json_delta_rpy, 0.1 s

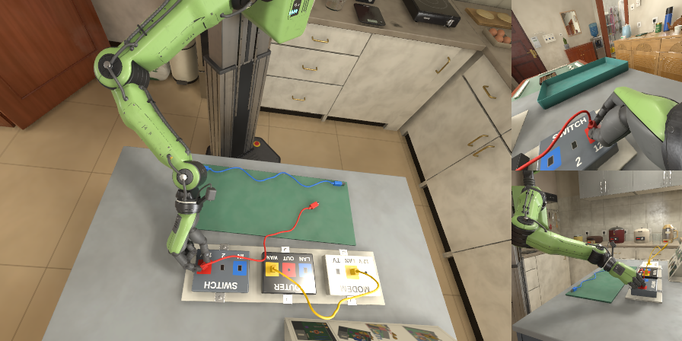R 457 -546 910, 72 10 -69, 10 -99 -5, 1, tips 17 37 124, 16 60 125, 7 45 63, -10 44 56. Base. Camera 563 -561 1538, -32 40 -86, 63 77 12

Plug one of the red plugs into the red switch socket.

{"arm": {"position": {"x": 0.0, "y": -0.5, "z": -1.3}, "grip": 0.00}}
